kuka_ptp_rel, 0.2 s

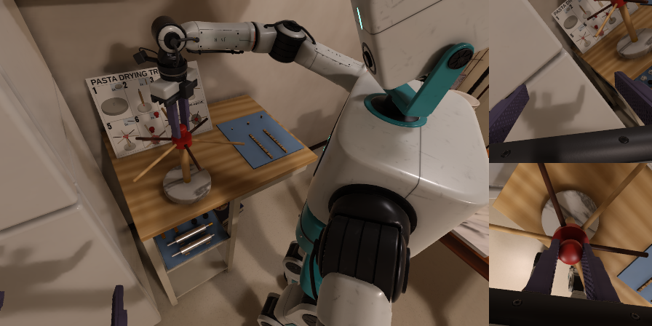R joints 103 -1 -93 54 -78 95 52, 540 17 261, 0 0 -100, 5 -100 0, 32. L joints -22 46 64 107 113 -85 106, 382 460 317, 74 -58 -33, -67 -61 -43, 128. Torso joints 397. Base. Camera 143 439 716, 28 -64 -72, -88 -48 9

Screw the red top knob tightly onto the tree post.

R: PTP_REL {A1 0.43, A2 -0.19, A3 -0.92, A4 -0.27, A5 0.95, A6 -0.33, A7 22.58}
R: GRIP(0.0)
